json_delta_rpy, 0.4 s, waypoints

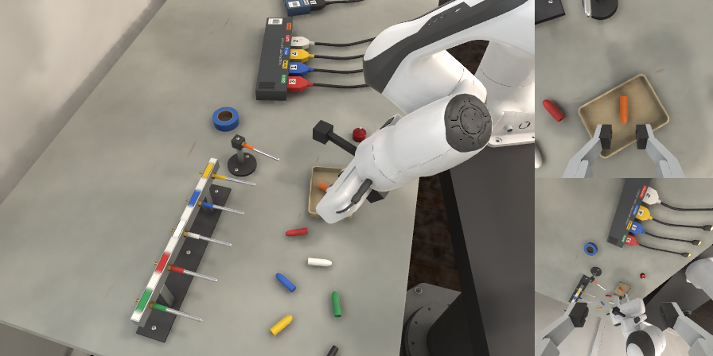R 513 -384 346, 3 8 -100, -92 -39 -6, 80. L 405 -72 52, 46 -28 -85, -52 -85 0, 26. Camera 462 362 646, 10 -59 -80, -99 -9 -6

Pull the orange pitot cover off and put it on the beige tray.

{"right": {"position": {"x": 0.0, "y": 0.1, "z": 0.2}}, "left": {"position": {"x": -10.5, "y": 7.2, "z": 73.9}, "rotation": {"roll": 0.3, "pitch": 0.4, "yaw": -0.1}, "grip": 0.83}}
